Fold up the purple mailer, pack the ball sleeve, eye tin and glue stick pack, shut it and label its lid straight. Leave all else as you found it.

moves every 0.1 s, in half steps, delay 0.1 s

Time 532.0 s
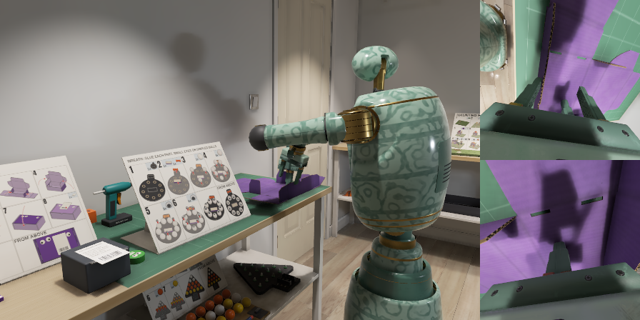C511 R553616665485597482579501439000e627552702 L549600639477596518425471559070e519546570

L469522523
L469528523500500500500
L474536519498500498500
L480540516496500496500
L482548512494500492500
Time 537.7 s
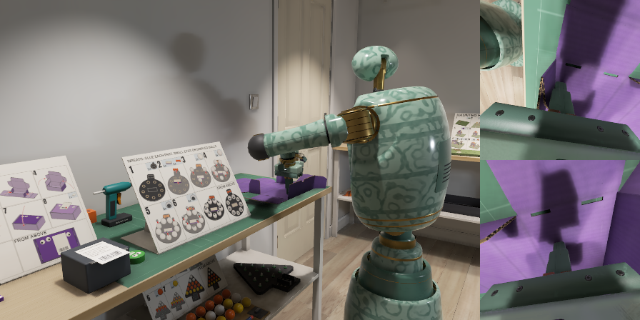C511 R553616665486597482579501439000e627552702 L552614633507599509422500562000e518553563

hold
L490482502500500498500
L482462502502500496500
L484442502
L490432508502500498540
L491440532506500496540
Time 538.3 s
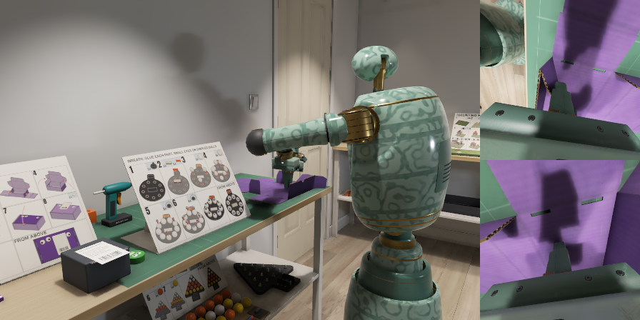C511 R553616665486597482579501439000e627552702 L549604634508599511422500562000e516548561

L491464556508500492540
R504514498 L493520560508500492540
R504500498 L495572546508500494540
R502472500 L497588524506500496518
R502436500 L500576506
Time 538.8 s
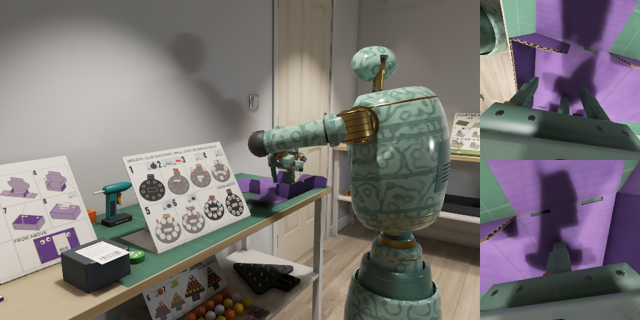C511 R553615665487597482579500439000e627552702 L547608646514598517422501562088e518550567

R508404500500502500500 L502554498
R522398499 L502534498
R558428493504502498500 L500516500
R594466490510502496500
R614492489512500494500
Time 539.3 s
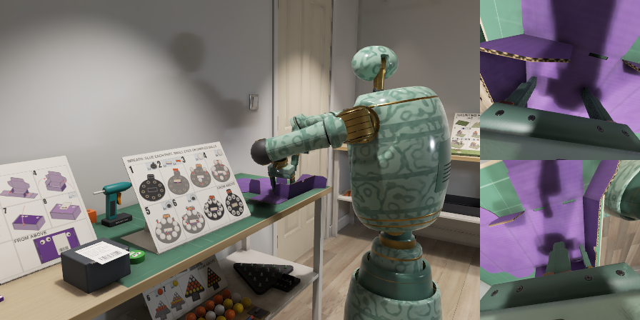C511 R562594664486598485578502438000e631539707 L547616646514597518422500562087e521557567

R618500485512500494500
R620504485510502494500
R616512487510502496500
R586546492512500500500
R552582499514500506500
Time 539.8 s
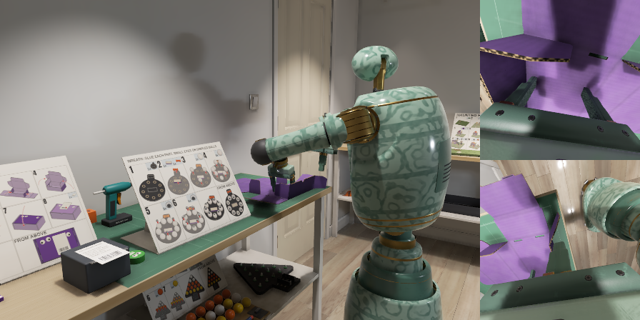C511 R593596660487599496578508438000e650534713 L547616646514597518422500562087e521557567

R524588503510502508500
R508572504508502508500
R502542502
hold
hold
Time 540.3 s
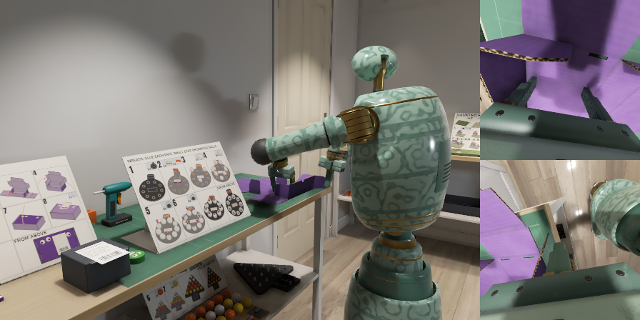C511 R597613661481598504576517438000e654547713 L547616646514597518422500562087e520557567

R500500502
R498502506502500502500
R485504526508502510500 L500520498
R473504547514502518500 L500524498
R469504555510502516500
R469502551502500510500
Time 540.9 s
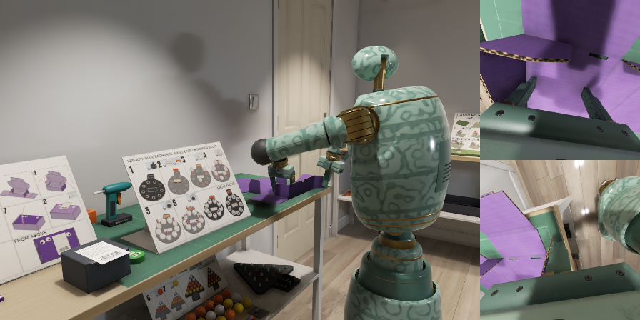C511 R595614666474596509574526438000e657547713 L547616646514597518422500562087e521557566

R467500541492500504500
R463500531482500500500
R457500521478498493500
R452498511476496489500
R446498499476494485500
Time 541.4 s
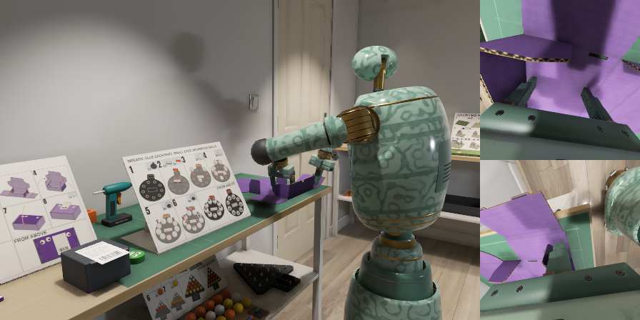C511 R585614676473596500574521436000e660546713 L547616646514597518422500562087e520557566

R448498489476494481500
R454500479484496484500e434492490
R463500473494498490500
R471500465500498494500
R477500461504500496500
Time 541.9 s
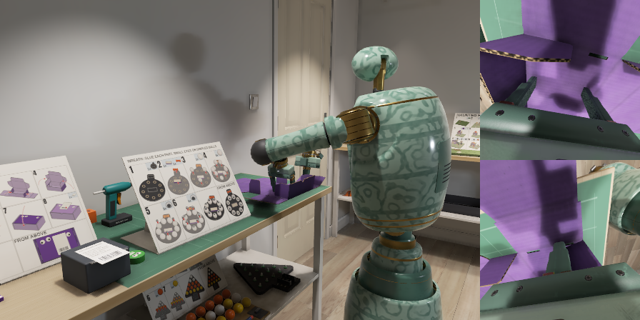C511 R573614672487598483578500438000e644545711 L547616646514597518422500562087e520557567

R487502460508500496500
R497502460508500494500
R503500464508500494500
R505500472506500494500
R504502484
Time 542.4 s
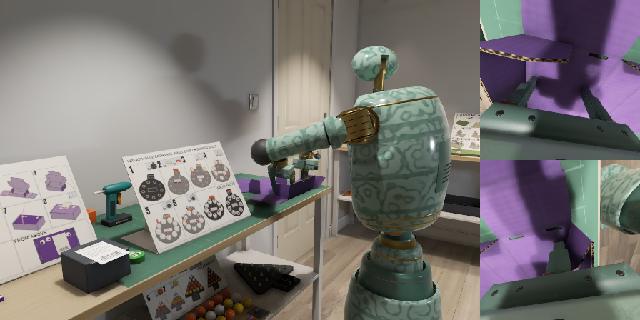C511 R571614661492599490579500438000e633543707 L547616646514597518422500562087e520557567

hold
R500500502500500500500
hold
hold
hold
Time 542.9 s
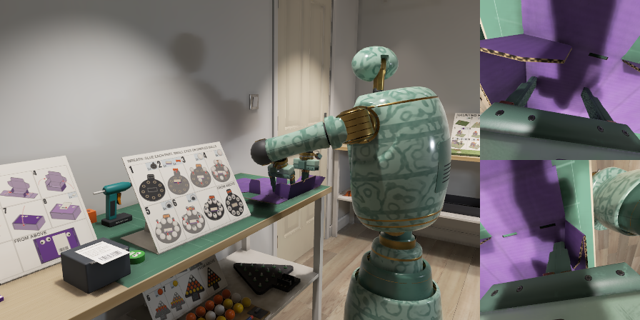C511 R572614659493599491579500438000e631543707 L547616646514597518422500562087e520557566

hold
hold
R498502502
R496502502
hold
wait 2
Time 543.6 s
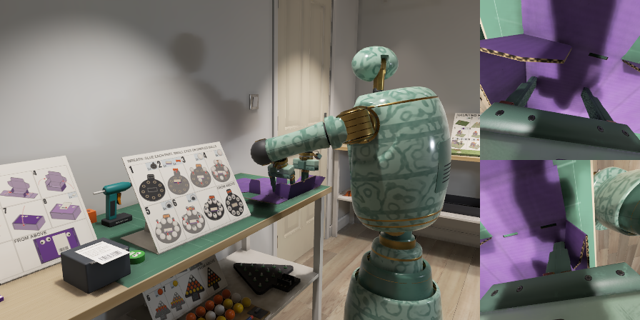C511 R571614659493599491578500438000e631543706 L547616646514597518422500562087e520557567

hold
R496482510498500502500
R494462516496500502500
R494444514496500502500
R494434512498500502520
R483430526500500500500
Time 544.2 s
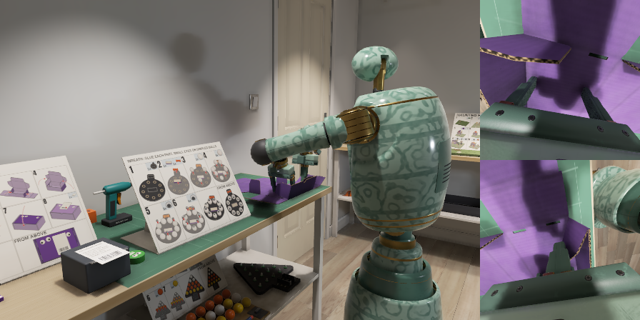C511 R570606661492599489579500438000e633539708 L547616646514597518422500562087e520557566

R471438543500500498540 L500522498
R452462569502500496540 L500514498
R440488587504500496540 L502504500
R436504592504500496540 L508484508
R440512587506500498521 L518466520502500498500
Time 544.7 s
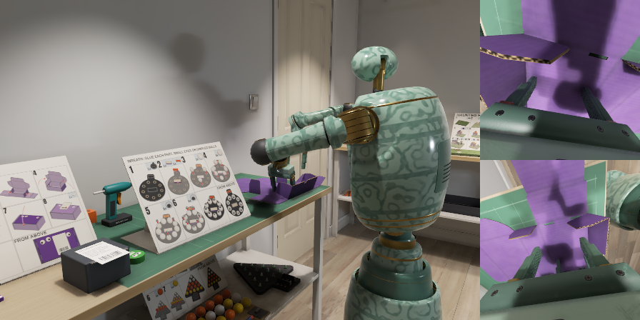C511 R561594676493599490579499438089e632532707 L547616646514597518422500562087e520557567

R461538561 L539470547508500494500
R481564532 L554492565510500492500
R496568514 L545516553508500494500
R500556504502500500500 L525530531506500496500
R502532498 L510530510
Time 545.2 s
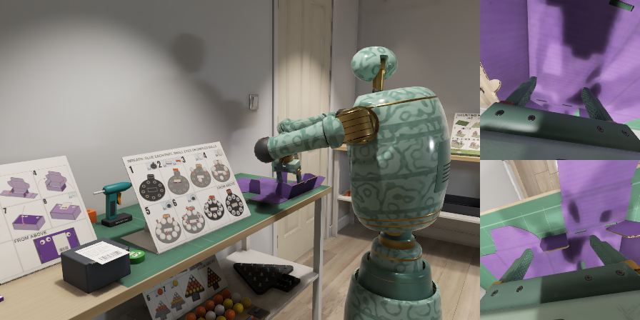C511 R552604690495600492579499438110e626540704 L557613658518596523422500562087e525558576

L504524502
hold
R500502500 L502516498
hold
hold
